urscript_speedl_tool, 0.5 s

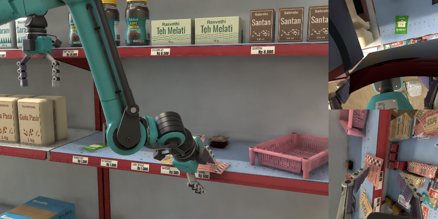R 113 324 907, 41 64 65, -34 77 -55, 80. L -411 93 1116, 0 100 0, 93 0 -37, 116. Camera 935, 0 15 99, 100 1 0

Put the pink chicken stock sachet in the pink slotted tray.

speedl(in_tool([-0.001, -0.015, -0.006, 0.06, 0.00, 0.00]), a=5) # right
rq_move(123) # right
speedl(in_tool([0.000, 0.000, 0.000, 0.00, 0.00, 0.00]), a=5) # left
rq_move(0) # left
